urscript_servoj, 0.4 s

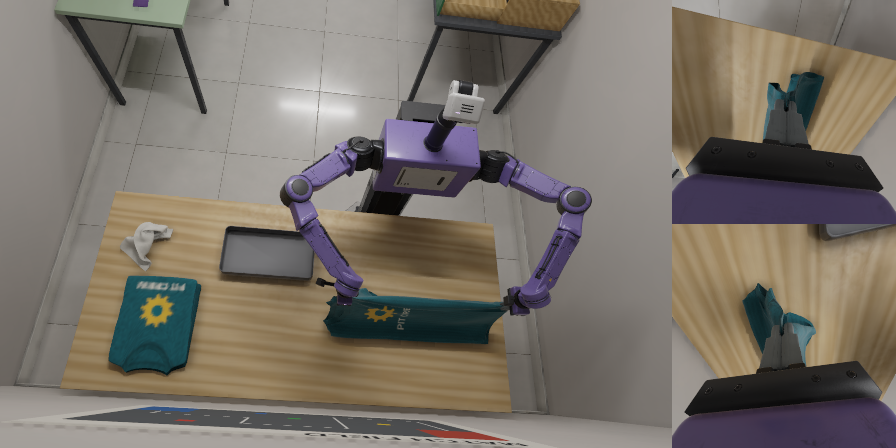R joints 108 50 64 94 -51 -93 -23, 538 -262 1015, 0 0 -100, -100 -1 0, 4. L joints 124 56 43 93 -47 -85 -38, 531 354 1015, 0 0 -100, 100 1 0, 4. Torso joints 821. Base. Camera 851 -409 2479, -38 7 -92, -5 99 10
servoj([1.8903, 0.8791, 1.1179, 1.6479, -0.8952, -1.6171, -0.3958]) # right
rq_move(243) # right
servoj([2.1568, 0.9704, 0.7553, 1.6228, -0.8236, -1.4920, -0.6597]) # left
rq_move(243) # left
set_torso([0.821])
set_base([0.000, 0.000, 0.0000])

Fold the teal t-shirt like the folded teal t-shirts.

servoj([1.8847, 0.7080, 1.1456, 1.3409, -0.7720, -1.6972, -0.5034]) # right
rq_move(255) # right
servoj([2.0856, 0.7894, 0.8123, 1.3172, -0.6626, -1.5716, -0.7642]) # left
rq_move(255) # left
set_base([0.000, 0.000, -0.0002])
